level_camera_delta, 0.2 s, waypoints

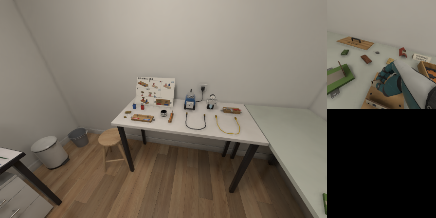R 725 591 -12, 16 86 48, 97 -6 -22, 2, tips 15 36 124, 24 53 125, 6 52 125, -10 40 65, -22 39 58. Base. Head 44 30. Camera 657, -2 53 85, 100 3 0

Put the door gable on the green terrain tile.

R499487500500500500499t500501500i500499500m500499499r500501499l501500501 B500500500
